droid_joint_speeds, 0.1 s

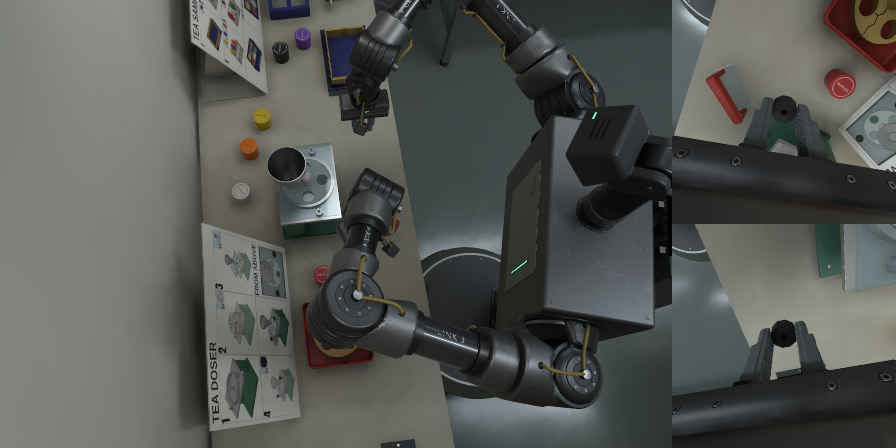R joints 114 39 -119 116 -70 10 -122, 478 -284 971, 0 0 -100, 96 28 0, 26. L joints 108 1 -106 108 -70 12 143, 431 6 970, 0 0 -100, 80 60 0, 26. Torso joints 734. Camera 410 365 2114, 7 -32 -95, -98 -18 -2

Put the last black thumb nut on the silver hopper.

[0.05, -0.45, 0.03, -0.76, -0.06, 0.40, -0.51, 0.87, 0.14, -0.13, -0.04, -0.71, -0.01, 0.36, 0.63, 0.87, -0.005]
